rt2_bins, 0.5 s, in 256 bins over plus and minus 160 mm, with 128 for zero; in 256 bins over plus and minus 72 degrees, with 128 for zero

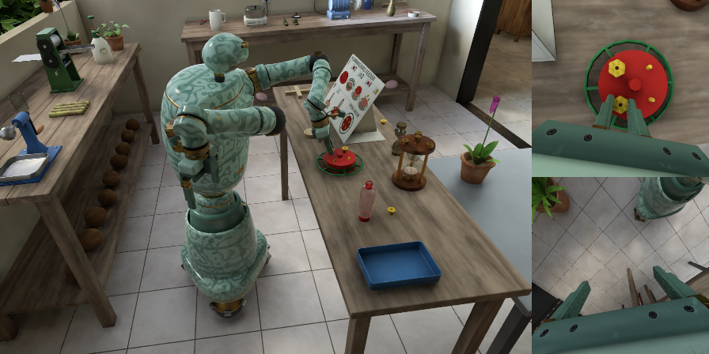R 307 -454 242, 0 0 -100, 0 100 0, 110. L 498 157 60, 33 9 -94, 24 -97 0, 23. Base. Camera 807 -1086 845, -36 73 -58, 91 41 -5

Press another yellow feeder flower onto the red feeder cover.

0 128 128 128 128 128 128 0 128 128 125 128 128 128 254 128 128 128
